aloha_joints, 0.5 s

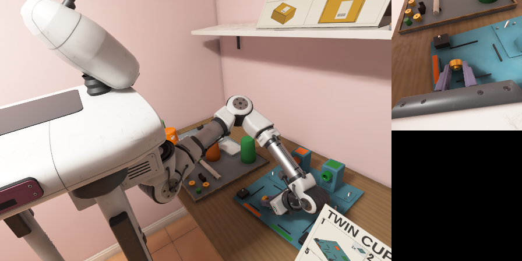R joints -14 107 118 114 -101 -107 -6, 592 -82 836, -4 77 -64, 100 6 1, 26. Torso joints 598. Base. Camera 141 -529 1508, 37 80 -48, 86 -48 -15
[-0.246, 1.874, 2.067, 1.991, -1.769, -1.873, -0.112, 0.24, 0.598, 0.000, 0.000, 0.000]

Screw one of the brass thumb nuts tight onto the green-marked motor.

[-0.242, 1.857, 2.076, 1.984, -1.760, -1.868, -0.111, 0.00, 0.598, 0.000, 0.000, 0.000]
